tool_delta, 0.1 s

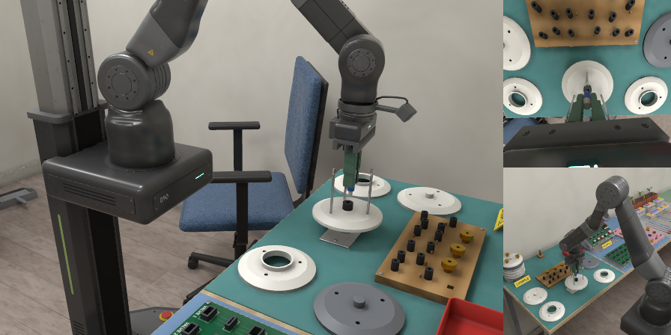R 189 366 812, 0 100 0, -48 0 -88, 13. Base. Camera 480, 0 39 92, 100 0 0

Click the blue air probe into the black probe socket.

R499500503500500500487 B500500500
